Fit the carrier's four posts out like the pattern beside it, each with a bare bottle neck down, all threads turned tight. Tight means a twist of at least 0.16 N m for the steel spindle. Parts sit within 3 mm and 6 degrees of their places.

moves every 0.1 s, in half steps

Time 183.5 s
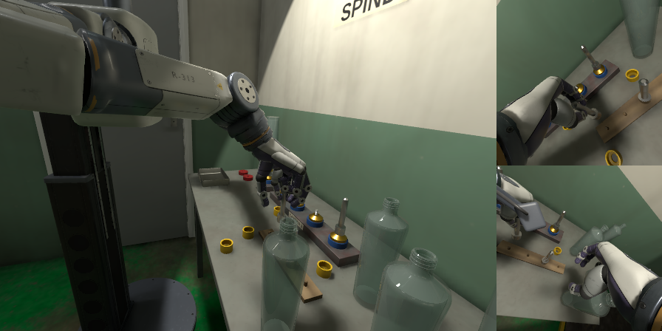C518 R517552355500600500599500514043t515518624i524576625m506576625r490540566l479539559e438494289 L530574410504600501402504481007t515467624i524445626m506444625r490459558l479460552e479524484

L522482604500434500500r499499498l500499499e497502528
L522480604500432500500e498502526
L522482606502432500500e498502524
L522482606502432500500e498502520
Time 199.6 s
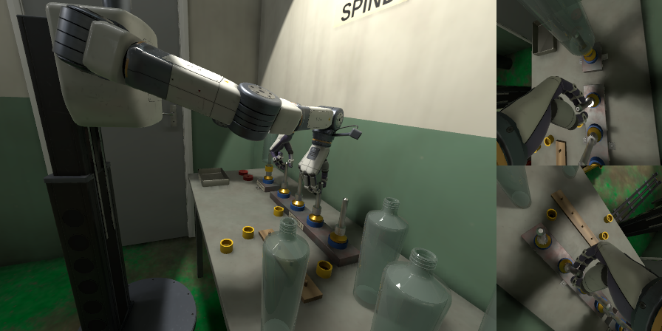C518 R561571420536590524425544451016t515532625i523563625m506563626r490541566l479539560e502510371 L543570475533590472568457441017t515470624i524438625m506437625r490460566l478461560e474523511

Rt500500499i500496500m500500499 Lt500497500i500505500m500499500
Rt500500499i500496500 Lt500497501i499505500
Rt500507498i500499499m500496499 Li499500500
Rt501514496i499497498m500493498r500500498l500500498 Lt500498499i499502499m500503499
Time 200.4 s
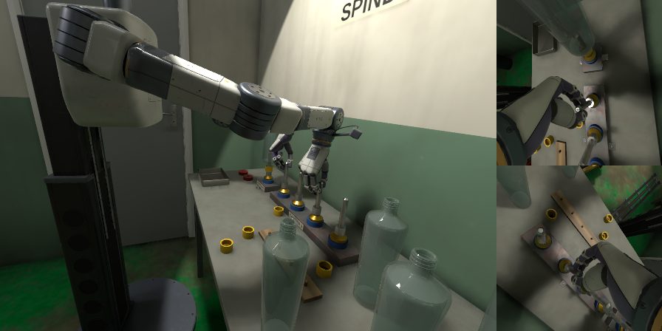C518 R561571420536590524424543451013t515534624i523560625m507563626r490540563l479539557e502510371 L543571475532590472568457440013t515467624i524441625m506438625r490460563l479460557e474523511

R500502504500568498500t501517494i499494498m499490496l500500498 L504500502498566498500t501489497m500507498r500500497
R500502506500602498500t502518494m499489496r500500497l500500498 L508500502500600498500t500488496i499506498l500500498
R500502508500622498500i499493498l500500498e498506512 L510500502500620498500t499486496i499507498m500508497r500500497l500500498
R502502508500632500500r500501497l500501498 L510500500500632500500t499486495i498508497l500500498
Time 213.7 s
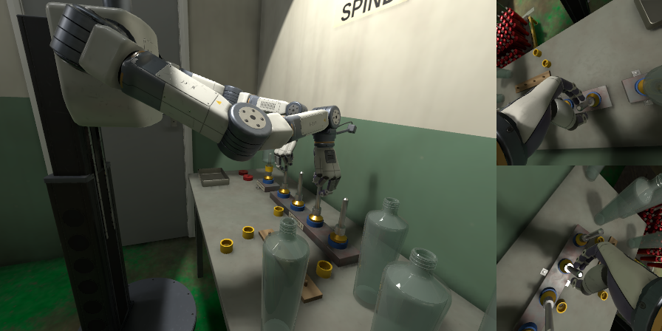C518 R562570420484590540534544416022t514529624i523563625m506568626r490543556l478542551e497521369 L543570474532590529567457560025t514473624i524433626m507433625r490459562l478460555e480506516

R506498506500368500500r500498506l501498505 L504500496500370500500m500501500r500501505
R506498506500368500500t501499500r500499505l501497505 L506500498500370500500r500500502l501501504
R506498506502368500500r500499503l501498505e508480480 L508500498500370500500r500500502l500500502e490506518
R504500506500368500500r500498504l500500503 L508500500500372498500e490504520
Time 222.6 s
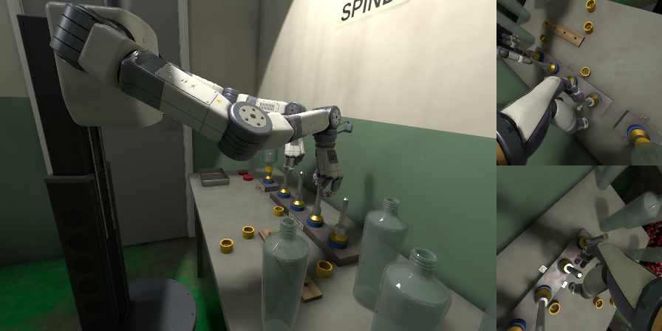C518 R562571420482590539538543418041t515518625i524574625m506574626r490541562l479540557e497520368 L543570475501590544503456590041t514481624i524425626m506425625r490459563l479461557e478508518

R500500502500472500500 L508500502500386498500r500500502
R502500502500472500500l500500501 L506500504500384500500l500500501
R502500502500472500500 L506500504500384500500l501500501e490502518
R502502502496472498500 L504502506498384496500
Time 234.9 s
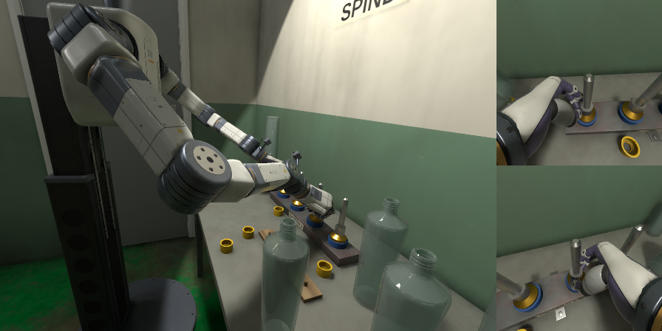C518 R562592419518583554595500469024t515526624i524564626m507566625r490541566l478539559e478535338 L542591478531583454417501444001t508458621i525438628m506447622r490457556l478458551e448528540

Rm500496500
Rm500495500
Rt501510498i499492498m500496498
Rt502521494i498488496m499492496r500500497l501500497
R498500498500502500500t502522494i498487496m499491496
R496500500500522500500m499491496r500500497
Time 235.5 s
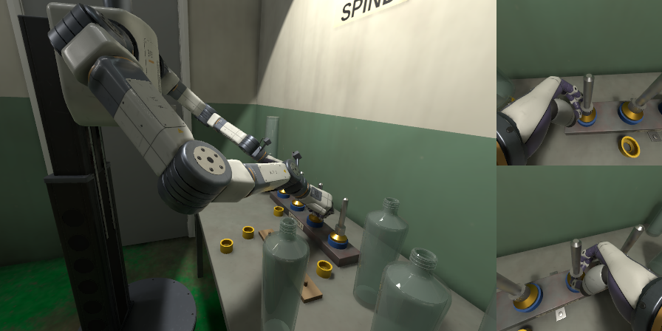C518 R562592419518583553595500468020t515527624i524562625m506563625r490541564l479539557e478536338 L542591478531583454417501444001t507458621i525438628m506447622r490457556l478458551e448528540

R494500502500546500500r500500497l501501498
R492500504500564500500t502523493i498487496m500489496l501501498
R492500506500568500500t504525492i497485495m500487494r500500497l500501498e489542574
R494502506500570500500t506525491i497484494m499484493r500500497l500500498e497532582
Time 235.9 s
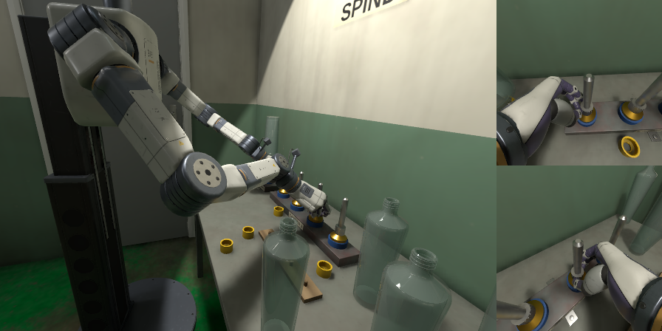C518 R561592420537583543576500435019t510531623i524562626m507566626r490541560l479540554e475543348 L542591478531583454417501444001t507458621i525438628m506447622r490457556l478458551e448528540

R496502506500570500500t509524492m498482492l500500498
R496502504500570500500t511523492m498481491r500501497l500501498
R498502506500570498500t513523492i496483493l500501498
R502502508500570498500
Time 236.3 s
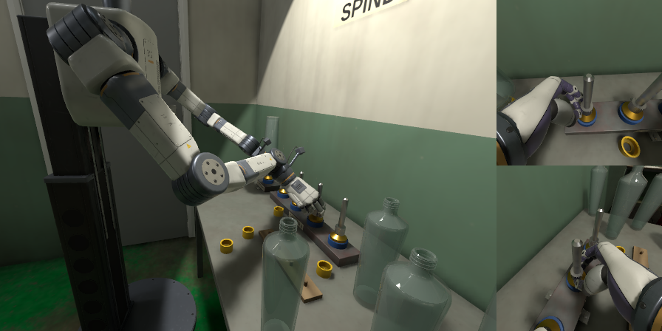C518 R561592420550583526546500411017t508532623i524563626m506564625r490541557l479541552e475547364 L542591478532583455417501444001t508458621i525438628m506447622r490457556l478458551e448528540

R506502508500568498500t515523492m499484493r499501499l500501499e518484612 L502500476496504500500
R506502506500550500500
Rt520522493i497482493m499482492r499501499
Rt522521493m500482491r500501499
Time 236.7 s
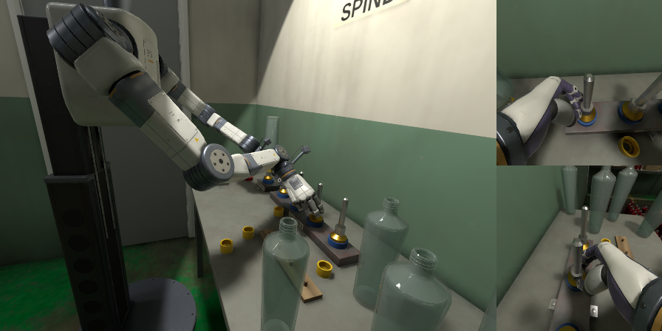C518 R561592420555583509516500401015t504534621i525563626m505565626r490542556l478542551e477545379 L542591478531583454417500444001t508458621i525438628m506446622r490457556l478458551e448527540

R506502500
Rt523521493i496481492
Rt512512497i497489496m500490496 Lt510484494i496520493m499505498l500500501
Rt500501500i499499500m499499500 Lt508499499i499506497m500495500r500501502l501502502
R510498502t499498500i499502500m499502501 L502498476t507517503i500493498m500484502r500502506l501503505
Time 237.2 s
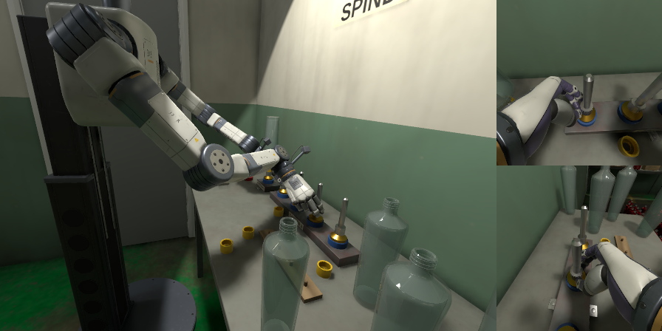C518 R561592420555583509516500401017t504533621i526565627m505565625r490543556l478542551e477545379 L541592478531583454417500444003t507458621i525436627m506445622r490458557l478459552e448527540

R508496500t500496500i499503500m499504500 L502496478t505525504i500488499m500482503r500502509l501502507
R506492498500494500500t503489501i500511499m500509500r500499502l500499501 L506490480500506500500t507527503i500487498m500479503l500501506
R504482492498476502500t508483502i500514498m501513499r500498504l500498503 L512478488504514500500t505517501i499490498m501478504r500501505e520476504
R502468488494454514500t510486503i499510499r500499503l501498506 L516468494516522504500t503505500i499496499m501487502l500500502e532454511
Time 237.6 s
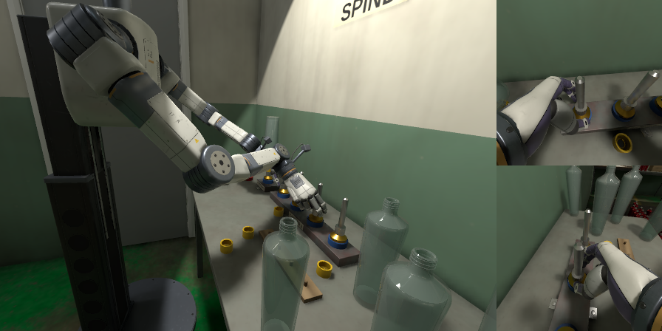C518 R562590420554583511521499402035t506524622i525574626m505574625r490542558l478541552e477545377 L542590475529583453415500448045t514484624i524423625m506424625r490459565l479461558e449526540

R504452488483432530500t508493502i498503500m501503500r500499506l500499504 L512452500532532511500t501499500i499500500m500498500e548430511
R508436496473416542500t504499501l500500502 L508438496548540515500m500504500
R510432500463408545500t502501500r500499504l500500502 L506430492558544517500i500502500
R510430504459406541500i500499500r500500502e553436449 L504430490556544513500
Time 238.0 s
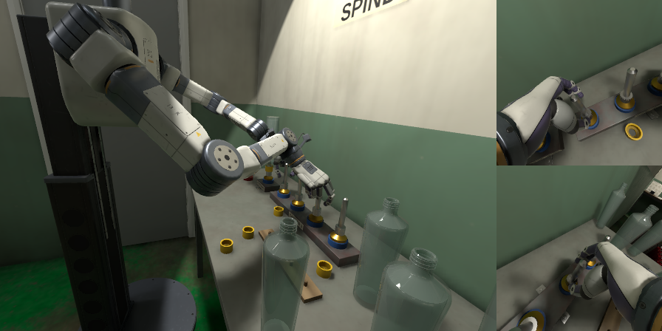C518 R562579419522596516571496429045t514517624i523577626m506577625r490540564l478540557e483539363 L543578475511596476404504473045t516483624i524423625m506423625r490460566l479461559e459512541

R508432504461408529500r500500502e547436453 L502430490548542509500
R504430504470422517500r500500502l501500502e537444457 L500432496536536505500
R502430502478442510500 L500430498524526500500
R500442502488466504500 L500442498512516500500
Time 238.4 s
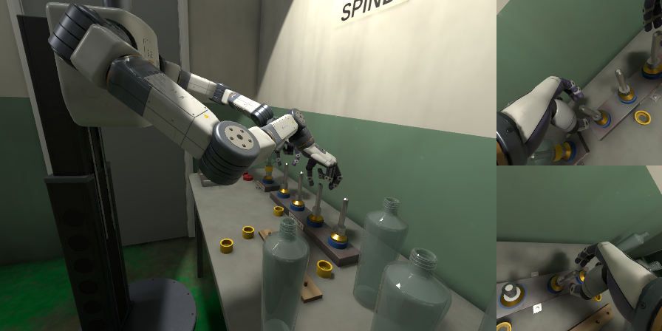C518 R562566419506600503595495469045t515517624i524577626m506577625r490540566l479540559e490529355 L543566475505600496400505495044t516483624i524424625m506423625r490460566l479461559e465501540

R500466502494484502500l500499501 L500466500
R500490500
hold
hold
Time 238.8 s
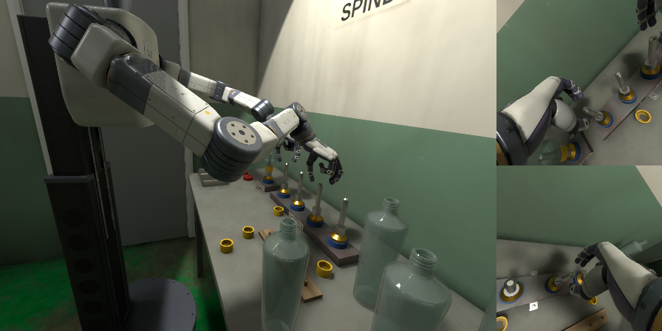C518 R562563419505600502596495474045t515517624i524577626m506577625r490540566l478539560e491527354 L543563475505600497400505497044t516483624i524424625m506423625r490460566l479461559e466499541

hold
hold
R500500502
R500500504
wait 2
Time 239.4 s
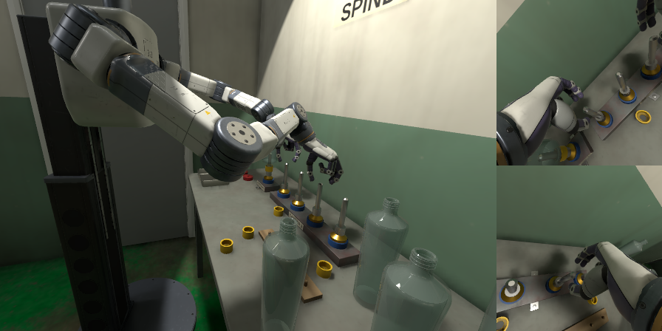C518 R562563420505600502596495473045t515517624i524577626m506577625r490540566l478539560e491527355 L543563475505600496400505497044t516483624i524424625m506423625r490460566l479461559e466499541

hold
R498482500t500495501i500505500m500505500 L500480498
R498464498t500492501i500508500m500508500 L500458500e502472506
R492446496500498500500t500493500m500507500 L500426500
R484448494 L498408502
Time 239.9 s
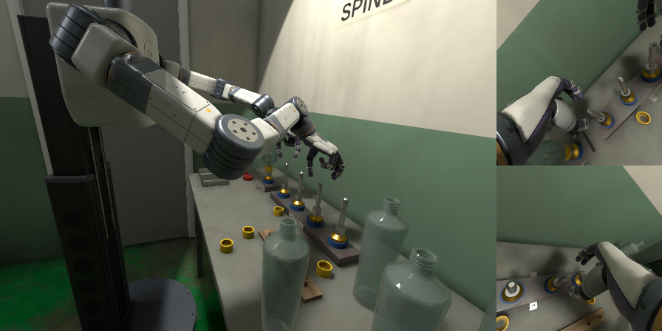C518 R561558420505600502596495473058t515511625i524583626m506583625r490540566l478539560e492525354 L543556475505600497400505497044t516483624i524424625m506423625r490460566l479461559e466495542

R476466492500496500500 L494384504
R470488489500496500500 L492370508e494438514
R464510485500494500500 L486366514e488432518
R456522483500492502500e486510480 L482374518e484436518
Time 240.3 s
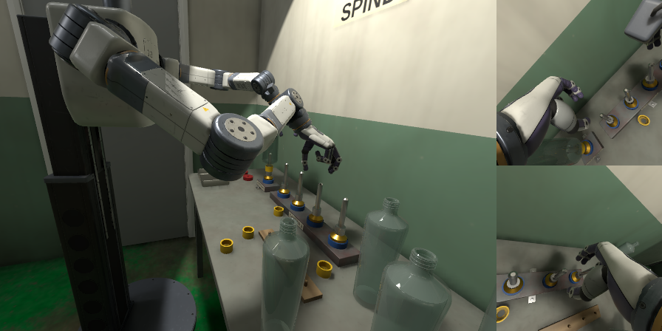C518 R556554418506600502597495476060t515509624i524584626m506584625r490540566l478539560e491525350 L542533476505600496400505497044t516483624i524424625m506423625r490460566l479461559e464484545

R440536477498490502500e471518451 L476396526502498502500
R422546473498488502500e459524439 L471422529
R405558464500486500500e445528427 L469454531
R395564460500484502500e437526423 L467476531500498502500
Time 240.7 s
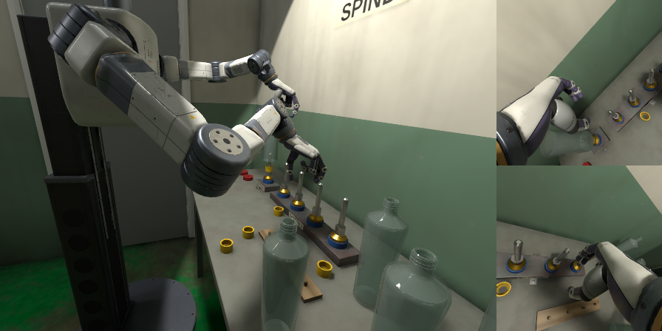C518 R543562413505600502598495483060t515509624i524584626m506584625r490540566l478539560e484529340 L537517481504600497400504496044t516483624i524424625m506423625r490460566l479461559e459476549

R387568458498482502500e431520421 L461490537500496502500
R385568458498482502500e427514423 L453492547
R385568458498482502500e425508425 L437490565502496502500
R385568458500482502500e425502427 L421486581502494502500
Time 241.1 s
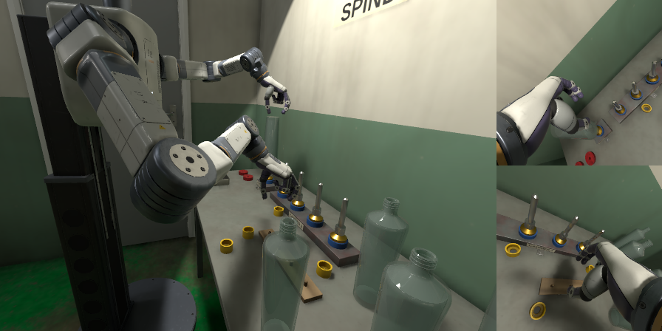C518 R522575404504600501600496495060t515509624i524584626m506584625r490540566l478539560e471532325 L528515490504600498400503494044t516483624i524424625m506423625r490460566l479461559e450476556

R387566458500482502500 L408484592502494504500
R389566460498482502500 L404484598502494504500
R399560462498484502500 L408486594502494504500
R411554468498486502500 L416486587502494504500
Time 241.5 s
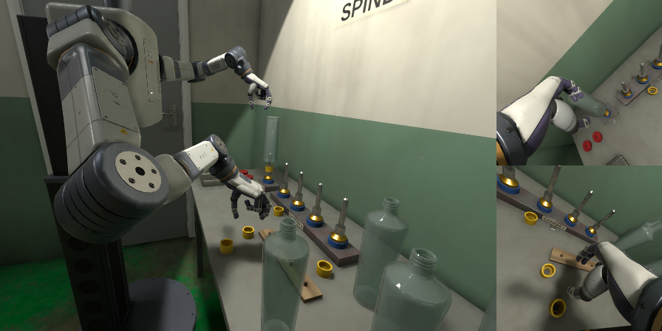C518 R503585398503600501600497505060t515509624i524584626m506584625r490540566l478539560e457532313 L512513505502600499400502490044t516483624i524424625m506423625r490460566l479461559e427477565

R428542473500488502500 L433488569
R446534481500492502500 L447492553502498502500
R464532485500494502500e482490486 L461500539502498502500
R474536490 L469510533
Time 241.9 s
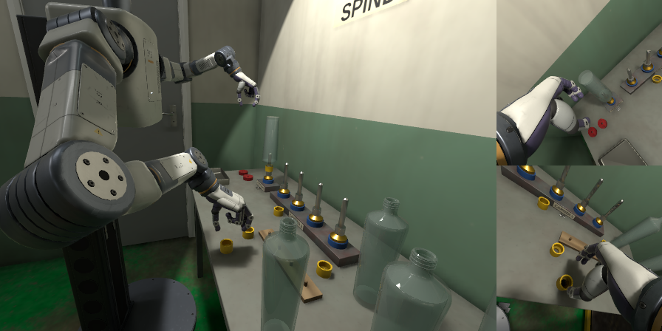C518 R489594393502600501599498513060t515509624i524584626m506584625r490540566l478539560e450530308 L499511518501600500401501488044t516483624i524424625m506423625r490460566l479461559e410478568

R486542492500498500500 L476536528500498502500
R492546496500498500500 L478564524500498502500
R498534500 L482588518
L488598512
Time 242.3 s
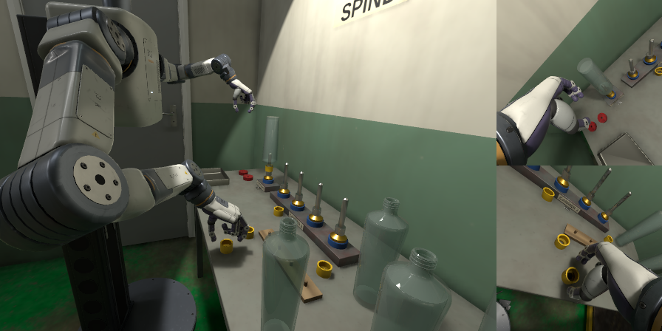C518 R488601391502600501599498514060t515509624i524584626m506584625r490540566l478539560e448531308 L495518523500600500401500487044t516483624i524424625m506423625r490460566l479461559e402480568

L494590506
L498570502
L500538500
L500516500
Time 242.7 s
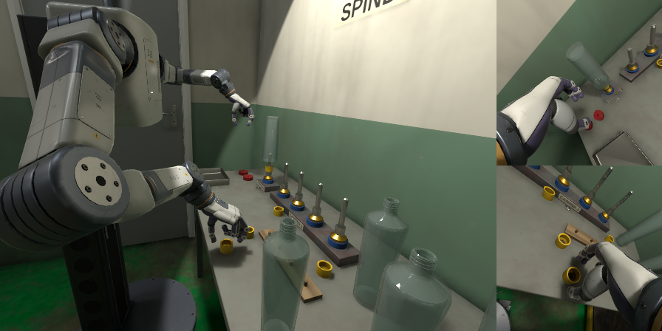C518 R488602392502600501599498514060t515509624i524584626m506584625r490540566l478539560e448531308 L494534524500600500401500487044t516483624i524424625m506423625r490460566l479461559e400481567

hold
hold
hold
R500512500t500506500i500496500m500495500
R502524500498500500500
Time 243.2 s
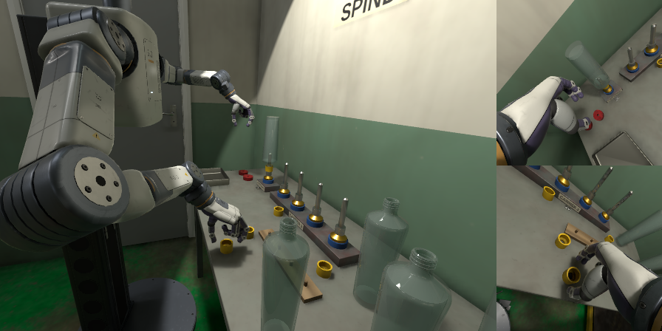C518 R488602392502600501599498514059t515510624i524584626m506584625r490540566l478539560e448531308 L494535524500600500401500486044t516483624i524424625m506423625r490460566l479461559e400481567

R500530500t500506500i500496500m500495500
R500524502t500504500i500495500m500495500
R500514500t500504500i500495500m500495500
Ri500495500m500495500
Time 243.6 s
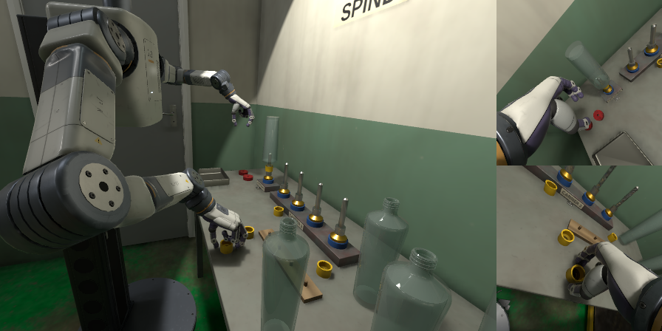C518 R488607392502600500599498514045t515517624i524578626m506577625r490540566l478539560e448533310 L494535524500600500401500486044t516483624i524424625m506423625r490460566l479461559e400481567

Rt500504500i500495500m500495500
Ri500494500m500495500
Rt500504500i500494500m500495500
Rt500504500i500494500m500495500
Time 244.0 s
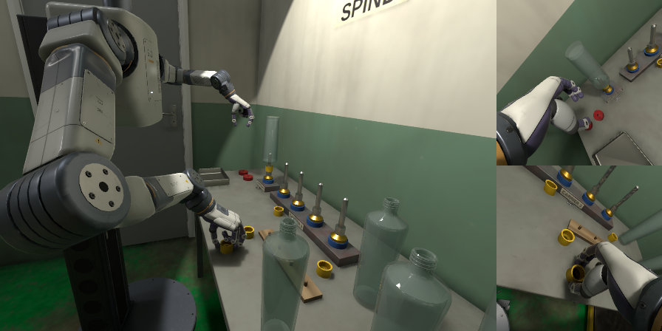C518 R488607392502600500599498514035t515520624i524571626m506571625r490540566l478539560e448533310 L494535524500600500401500486044t516483624i524424625m506423625r490460566l479461559e400481567

Rt500504500i500494500m500495500
Rt500499500i500497500m500499500
Rt501506499i500497499m500497499r500500499l501500499
R500490500t501514497i499495498m500495497r500500497l501500497
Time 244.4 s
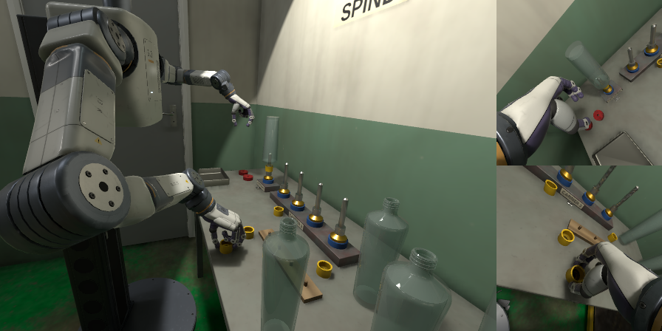C518 R488607392502600500599498514033t515520624i524568626m506568626r490540566l479539560e448533310 L494535524500600500401500486044t516483624i524424625m506423625r490460566l479461559e400481567

R500472500t502520496i499493498m500492497
R506456506t502518496r500500497l501500497
R510452514t501518496i499491498m500492498r500500497l501500497e518492500
R518458526e526502512
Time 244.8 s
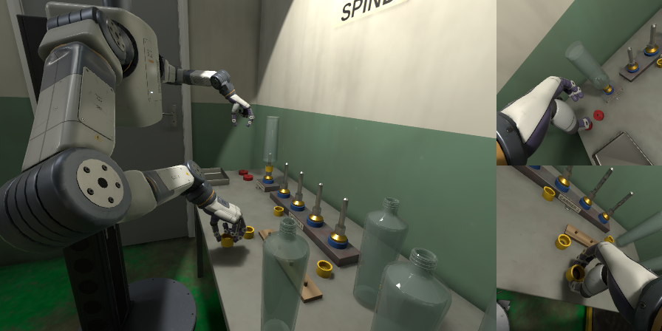C518 R489601392502600500599498514030t515523624i524568625m506568625r490540562l479539556e449532309 L494535524500600500401500486044t516483624i524424625m506423625r490460566l479461559e400481567

R523468534t501517496m500491497r500500497l500500498
R533470549r500500497l500500498
R543464563
R555454581t502517496r500501497l500501498
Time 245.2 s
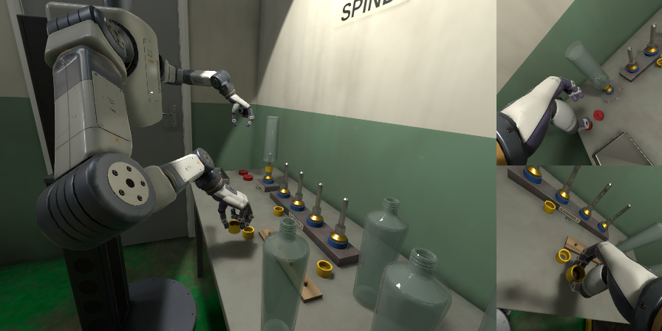C518 R494594401502600500599498514030t515523624i524568625m506568625r490540559l479539553e455535315 L494535524500600500401500486044t516483624i524424625m506423625r490460566l479461559e400481568

R566446595e570532587
R572440605e580526601
R574438609e580518609
R576436611502500500500r499501499l500501499e578510615
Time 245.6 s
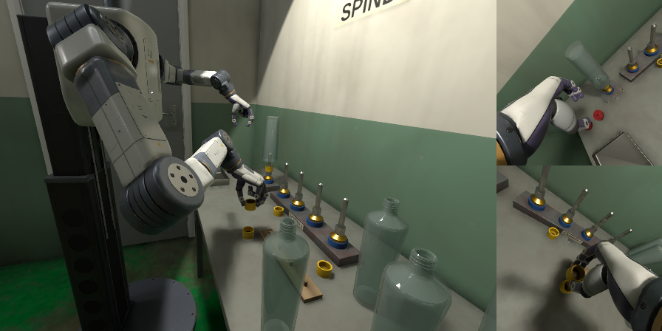C518 R507584420502600500599498514030t515523624i524568625m506568625r490541557l479540552e469541333 L494535524500600500401500486044t516483624i524424625m506423625r490460566l479461559e400481568

R576436611e572498617
R576436611e570488619
R576436611r500502499l500501499e564478619
R576438613e558468621
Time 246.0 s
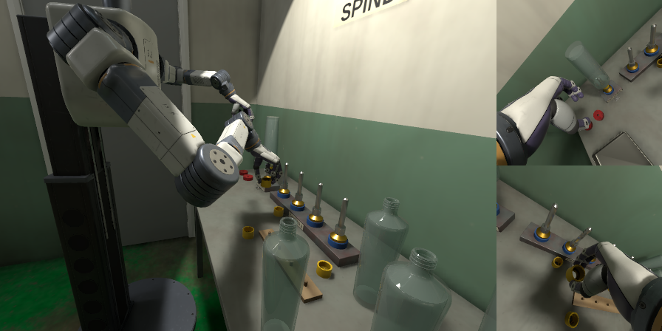C518 R521572441501600501599498514030t515523624i524568625m506568625r490542556l478541551e482539356 L494535524500600500401500486044t516483624i524424625m506423625r490460566l479461559e400481568

R576438611e550460619
R572438607e544452615
R568442599
R558450585
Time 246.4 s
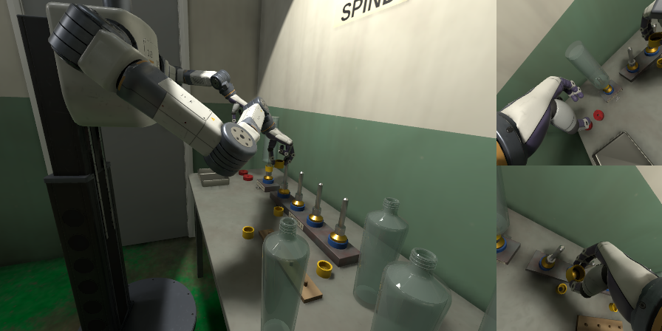C518 R534560461501600500599499514030t515523624i524568625m506568625r490543556l478542550e490531378 L494535524500600500401500486044t516483624i524424625m506423625r490460566l479461559e400481567

R547462569e521454570
R535474551502500498500e521454546
R527486538e521452532
R520504526e518462518
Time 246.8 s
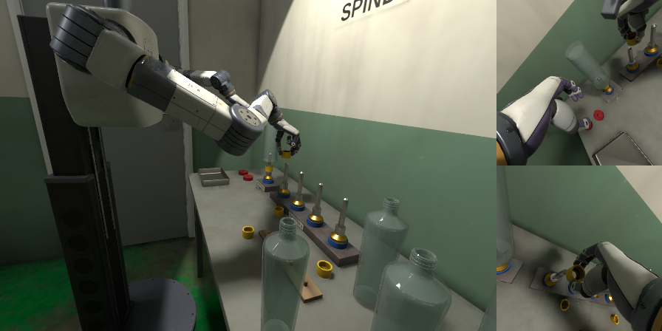C518 R542555472502600501599498514030t515523624i524568625m506568625r490543556l478542550e494522389 L494535524500600500401500486044t516483624i524424625m506423625r490460566l479461559e400481568

R512526518e512474508
R506534508e506488500
Re502496498
R502508498
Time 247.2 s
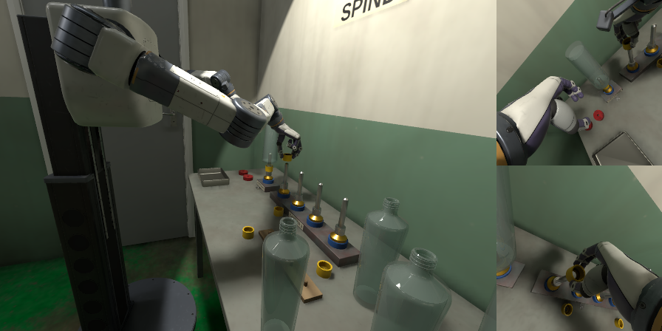C518 R543559475502600501599498514030t515523624i524568625m506568625r490543556l478542550e496518390 L494535524500600500401500486044t516483624i524424625m506423625r490460566l479461559e400481567

hold
hold
R498506500e504494500
R498510500498500500500e504492500
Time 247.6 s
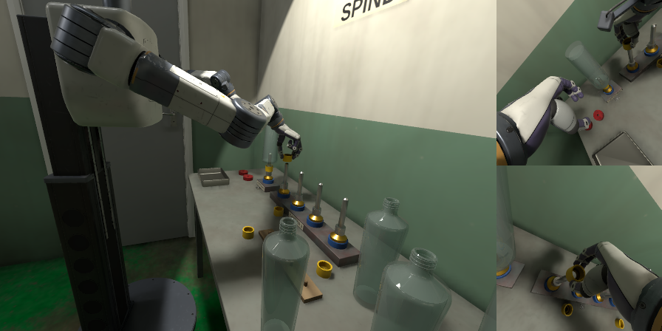C518 R543560475502600501599498514030t515523624i524568625m506568625r490543556l478542550e496518390 L494535524500600500401500486044t516483624i524424625m506423625r490460566l479461559e400481567

R500516500e506490500
R500520500e504492500
R500532500e504492500
R500544500e504490500
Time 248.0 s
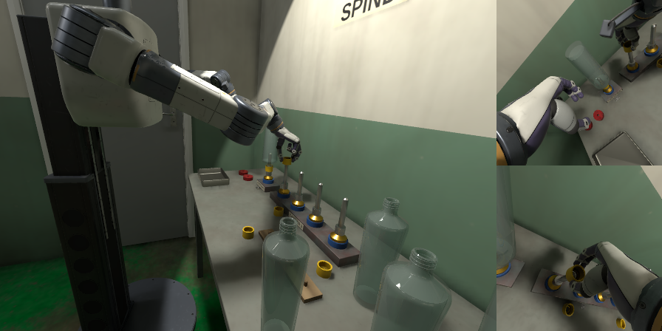C518 R543563475502600500599498514030t515523624i524568625m506568625r490543556l478542550e497516390 L494535524500600500401500486044t516483624i524424625m506423625r490460566l479461559e400481567

R500554500e504492502
R500554500e502494504
R498554500e498504506
R500554500
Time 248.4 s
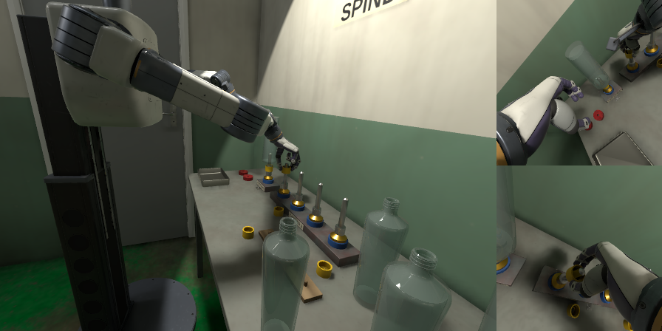C518 R543574475502600500599498514030t515523624i524568625m506568625r490543556l478542550e497515390 L494535524500600500401500486044t516483624i524424625m506423625r490460566l479461559e400481567

R498556500
R500552500
R500538500
R500524500
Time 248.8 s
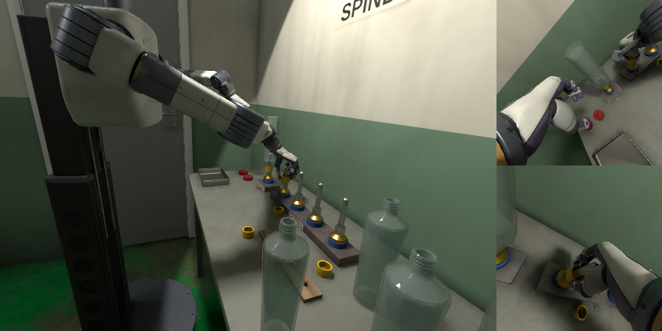C518 R543583475502600500599498514030t515523624i524568625m506568625r490543556l478542550e495520392 L494535524500600500401500486044t516483624i524424625m506423625r490460566l479461559e400481567

hold
hold
hold
R500498500t502513497i499493498m500494498
R500496500t501505499i499498499m500498499
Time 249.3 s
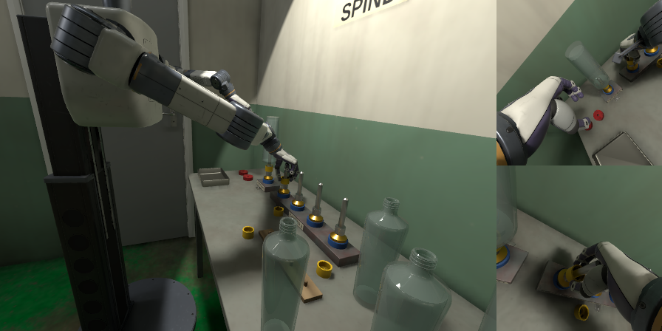C518 R543584475502600500599498514030t515522624i524568625m506568625r490543556l478542550e494520392 L494535524500600500401500486044t516483624i524424625m506423625r490460566l479461559e400481567

R500494500t500499500i500501500m500501500
R500490500t500497500i500503500m500503500
R500478500t500495500i500505500m500505500
R500460500t500485500i500517500m500517500r500498504l500499504
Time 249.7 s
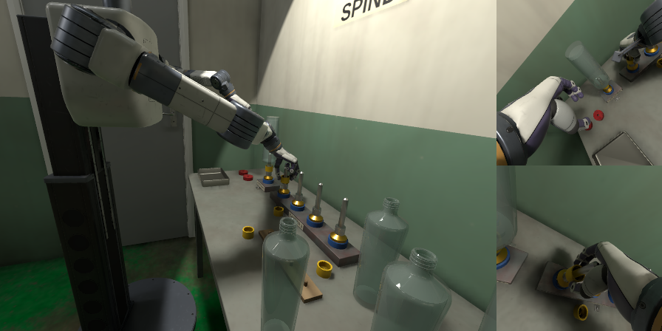C518 R543582475502600501599498514037t515519624i524571625m506571625r490543556l478542550e495520391 L494535524500600500401500486044t516483624i524424625m506423625r490460566l479461559e400481567

R500434500t500489500i500515500m500514500l500499503e518468490
R500416500t500493500i500510500r500498507l501498506e522458488
R502408500500502500500m500502500l500499503
R500414498r500500504
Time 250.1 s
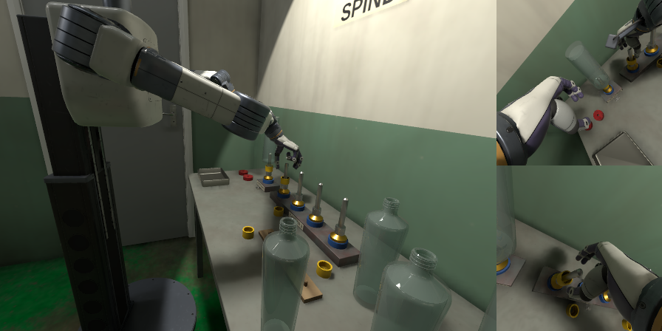C518 R543568475502600501599497514061t515509624i524585625m506585625r490540562l478540556e498513389 L494535524500600500401500486044t516483624i524424625m506423625r490460566l479461559e400481567

R498436494500508500500r500500502l500500502
R496460490502512500500r500500502
R494486484504520498500r500500502
R494500480506526496500l501500502
